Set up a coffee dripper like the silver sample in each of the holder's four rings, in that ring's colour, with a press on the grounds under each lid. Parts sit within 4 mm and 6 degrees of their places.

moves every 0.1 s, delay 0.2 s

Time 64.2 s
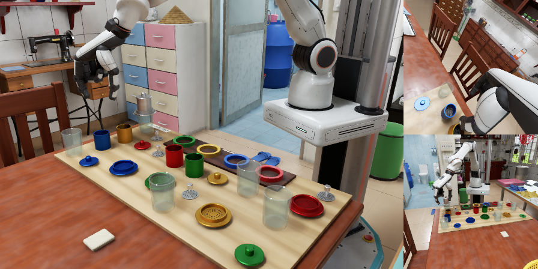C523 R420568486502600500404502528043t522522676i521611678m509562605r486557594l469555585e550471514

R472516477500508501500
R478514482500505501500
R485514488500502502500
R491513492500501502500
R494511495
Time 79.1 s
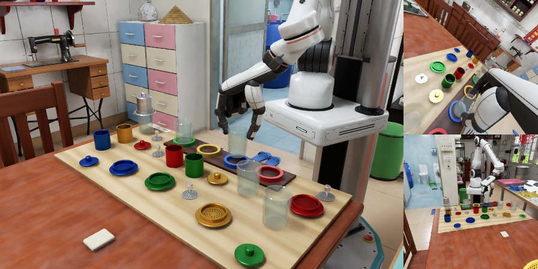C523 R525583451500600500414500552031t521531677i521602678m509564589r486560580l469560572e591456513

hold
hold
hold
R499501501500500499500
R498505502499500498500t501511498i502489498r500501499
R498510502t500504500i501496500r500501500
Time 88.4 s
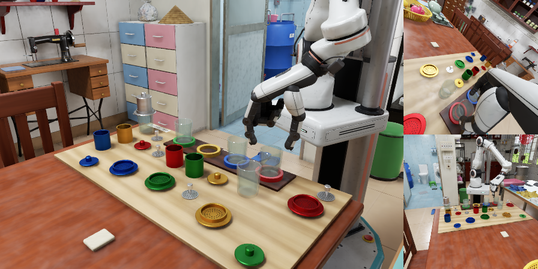C523 R543580431500600500406500534043t522522677i522611678m509562604r486557593l470555584e594457508

R476500475l500500501
R481503481
R486505486
R491507491
R495508495
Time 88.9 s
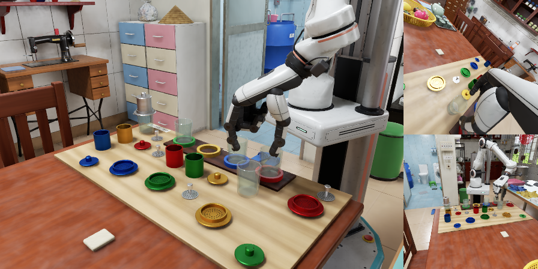C523 R530580418501600501406500534043t522522677i522611678m509562605r486557594l469555585e589461497

R499506499
R500504501
hold
hold
hold
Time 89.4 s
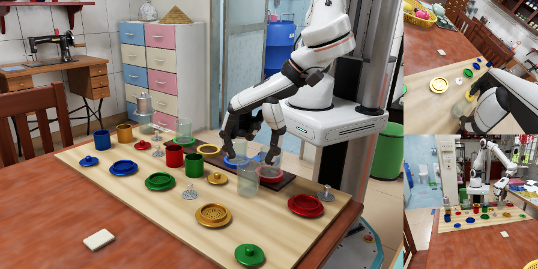C523 R528583416500600500406500534043t522522677i522611678m509562605r486557594l469555585e587463493

R500504501
R500509501t500504500i500498500
R500516501t500509500i500492500
R500520501500500499500t500513500i500489500
R500515501i500489500
R500506501500500500500t500502499i500498499m500500499r500500499l501500499
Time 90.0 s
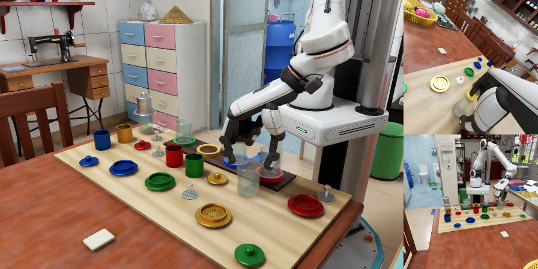C523 R528588416500600500406500534038t522526677i522608678m509562605r486557594l469555585e587464491

R500501501t500507498i501493498m500500496r500500496l501501497
Rt501513497i502488497m500499495l501501496
Rm500500495r500500496l501501496
Rt501514498i501487498m500500495r500500496l501501496
R500499501m500500496r500500496
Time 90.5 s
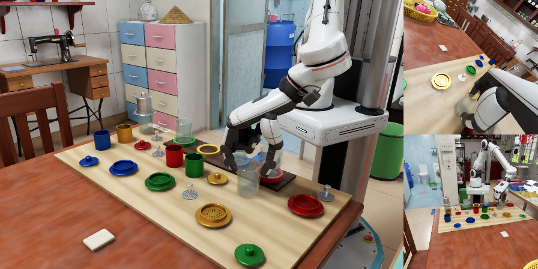C523 R528592416501600501406500534030t521531676i522603677m509562602r486557591l470556582e586465489

R500495501m500500496r500501496l500501497
R500488501m500500496r500501496l500501497
R500477502
R500468503i502486498m500500496r500501496l500501497
R498460505
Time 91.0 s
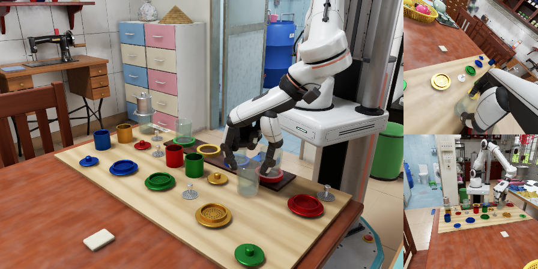C523 R528590416501600501406500534029t521532676i521603677m509562595r486558585l470558577e586465490

R497456508m500501497r500501497l500501497
R495461513m500502498r499502498l500501498
R493471518
R491483523
R489493528
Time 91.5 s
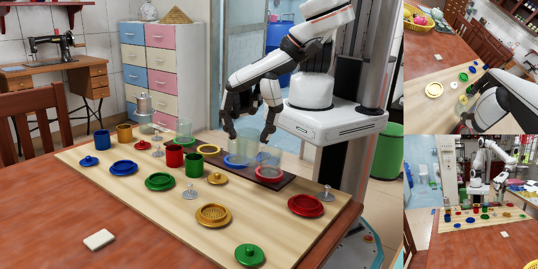C523 R527570419501600500406500533030t521532676i522603678m509563590r486559580l469559573e589460501

R485499535
R482501543
R480501547500500501500
R479501549
R480501548
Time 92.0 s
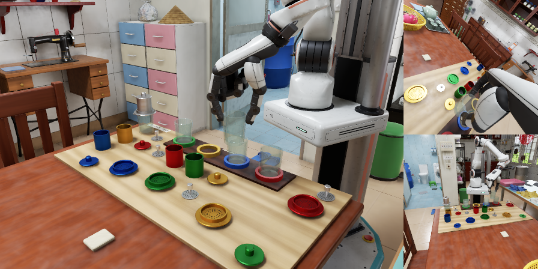C523 R520566436501600500406501533030t521532676i522603678m509564590r485560580l469559572e592456515

R481502546
R484505540
R487510532
R490517523
R493523516
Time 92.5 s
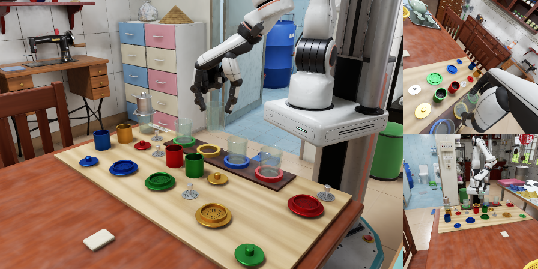C523 R510568460501600499406501533030t521532676i522603678m509564590r485560580l469559572e597455528

R496525510
R498522505
R499516502
R500512502
R500508501
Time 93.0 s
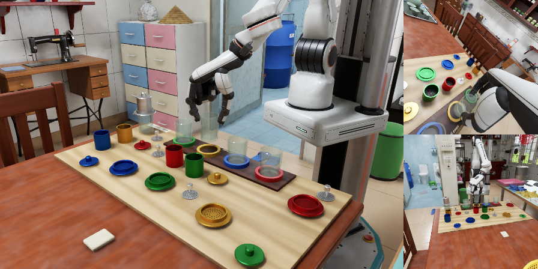C523 R506580468501600500406501533030t521532676i522603678m509564590r485560580l469559572e595455525

R500504500
Rt503513498i501487498m500500499r500501499
R500500501
hold
hold
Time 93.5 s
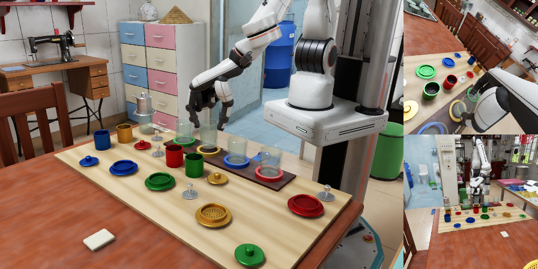C523 R506584469501600500406500533031t522532676i522603678m509564590r485560580l469559572e593455523

Rt500513497
hold
hold
hold
hold
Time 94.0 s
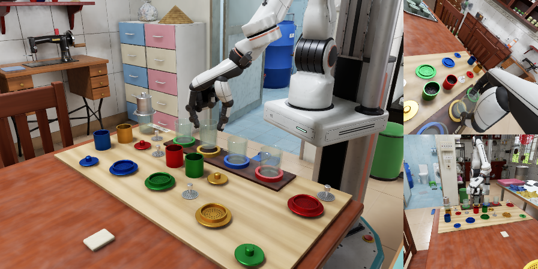C523 R506584469500600500406500533030t523532676i522603678m509564589r486561579l469559572e593455523

R500500500
hold
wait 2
R500501501
R500504501t500510498i501490498
R500510501t500503500i500496500
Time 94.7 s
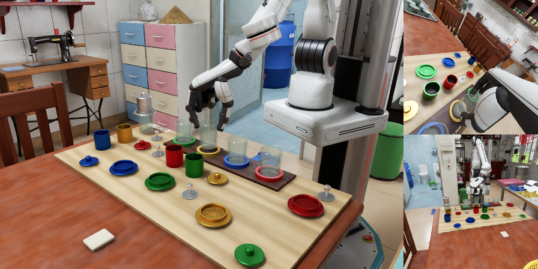C523 R506584468500600500406500533030t523532676i522603678m509564589r486561579l469559572e593455523

R500513501t500499500i500501500
R500510501t500499500
R500504501t500499500i500502500
Rt500498500i500502500
Rt500494500i500505500m500499503r500499502l500499502
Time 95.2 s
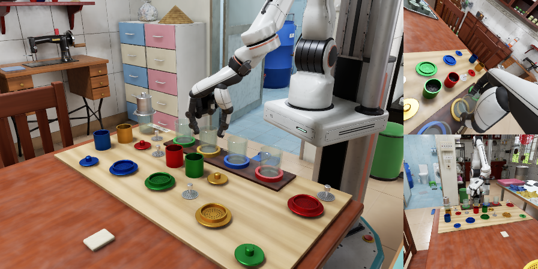C523 R506589469501600500406500533033t522530676i521605678m509564589r486561579l469559572e590456520

Rt500493500i500504500m500499508
Rt499495500m500497510r500497508l501497507
Rm500498510r500498506l501499504
R501493501t499500500m500500508l501498508
R500485500t500501500m500501506r500500503l501499506
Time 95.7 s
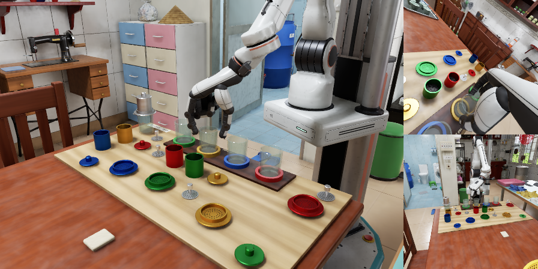C523 R506589469500600500406500533041t522523677i521609678m509562596r486559583l469558575e590456520

R499477498r500500503
R496476495r500500503
R489484486r500500503l501500502
R482496477500500500500r500500503
R476505468r500500503
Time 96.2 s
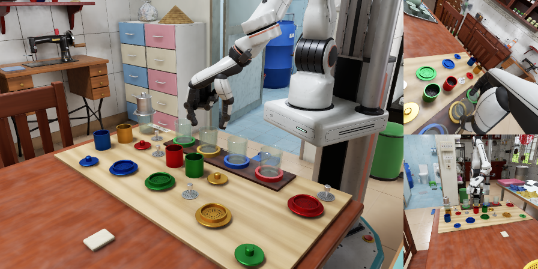C523 R505581467500600500406500533041t521524677i521610678m509562605r486558590l469556583e593455524

R472511463r500499502
R471514462
R470514461
R471512462
R473512464
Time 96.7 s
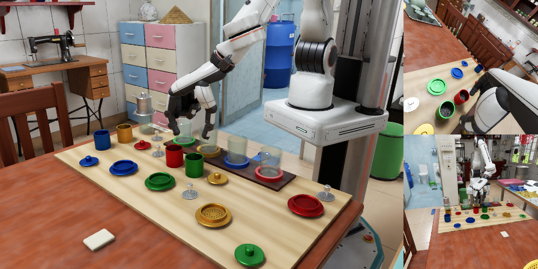C523 R492584450501600501406501534041t521524677i521610678m509562605r486557594l470556585e580460507

R477511469
R480510474
R485510480
R490511487
R494510492i500499500
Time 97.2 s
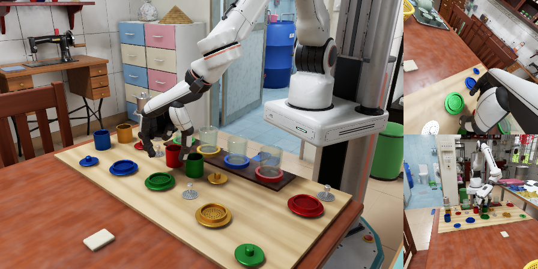C523 R477591431501600501406501533041t521524677i521610678m509562605r486557594l470556585e566470491

R496508497
R498505499
R500503500
R501501501
hold
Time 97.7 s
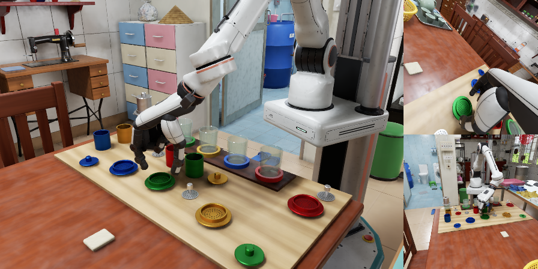C523 R474597427500600501406500533040t521524677i521609678m509562605r486557594l470556585e563474486

R500499501
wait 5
R501499502
hold
hold
hold
